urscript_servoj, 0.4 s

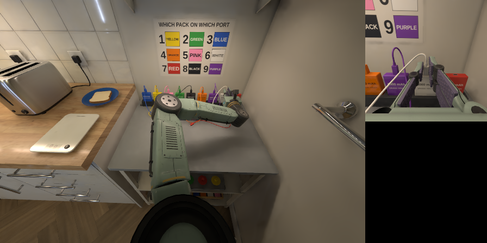R joints -16 97 109 98 -2 -80 69, 915 -269 129, 100 -2 -1, -2 -100 1, 12. Torso joints 596. Base. Head 1 45. Camera 235 1 529, 71 1 -70, 1 -100 0
servoj([-0.2715, 1.7003, 1.9063, 1.7132, -0.0315, -1.3939, 1.2051])
rq_move(230)
set_torso([0.596])
set_base([0.000, 0.000, 0.0000])
set_head([0.0099, 0.7775])

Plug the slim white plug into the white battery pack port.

servoj([-0.2741, 1.7032, 1.8999, 1.7141, -0.0609, -1.3819, 1.2186])
rq_move(255)
set_head([0.0081, 0.7775])
